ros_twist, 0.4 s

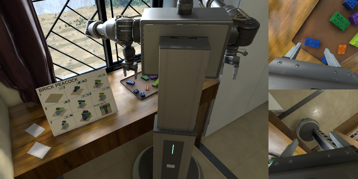R 251 -314 217, -35 1 -94, -87 -37 32, 110. L 388 324 74, 0 0 -100, -31 -95 0, 80. Base. Camera -810 65 924, 77 15 -63, 15 -99 -5

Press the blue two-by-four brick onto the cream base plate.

right_twist: {linear: {x: 0.000, y: 0.000, z: 0.000}, angular: {x: 0.00, y: 0.00, z: 0.00}}
right_gripper: {position: 0.110}
left_twist: {linear: {x: 0.001, y: 0.004, z: -0.031}, angular: {x: 0.00, y: 0.00, z: 0.00}}
left_gripper: {position: 0.080}
cmd_vel: {linear: {x: 0.000, y: 0.000}, angular: {z: 0.000}}
